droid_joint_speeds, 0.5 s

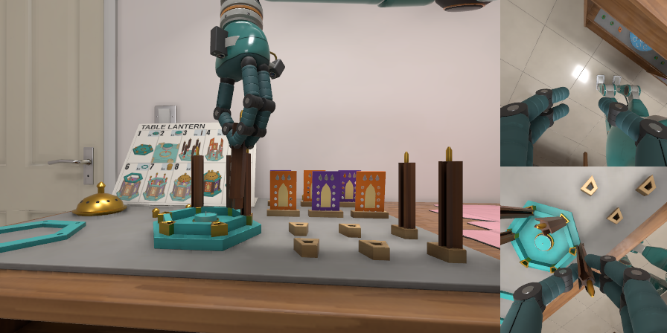R joints 135 69 -87 105 -64 91 47, 465 -151 164, 1 2 -100, -95 -31 -1, 2, tips 0 -10 145, 12 9 146, -12 9 147. L joints 155 106 -91 122 -54 110 -37, 327 324 235, 0 0 -100, 0 -100 0, 35, tips 0 27 145, 12 -25 146, -12 -25 146. Torso joints 402. Base. Head -25 0. Camera 180 -38 123, 91 -42 0, -42 -91 0

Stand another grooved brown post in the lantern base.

[0.10, -0.29, -0.16, -0.33, 0.08, -0.07, 1.16, 1.00, 0.000, 0.000, 0.000, 0.000, 0.000, 0.000, 0.000, 0.000, 0.000, 0.00, 0.00, 0.00, 0.00, 0.00, 0.00, 0.00, 0.72, 0.000, 0.000, 0.000, 0.000, 0.000, 0.000, 0.000, 0.000, 0.000, 0.001, 0.000, 0.000, 0.000, 0.00, 0.00]
